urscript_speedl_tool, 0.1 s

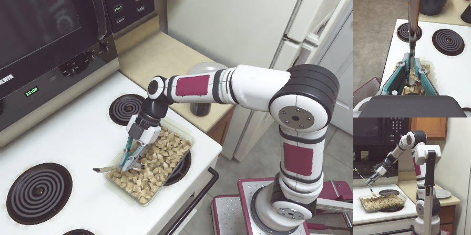R -150 666 308, -46 70 -55, -79 -5 61, 9. Camera 1780, 0 81 58, 100 0 0

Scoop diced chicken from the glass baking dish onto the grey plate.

speedl(in_tool([0.003, -0.005, 0.007, -0.02, 0.04, 0.00]), a=5)
rq_move(254)
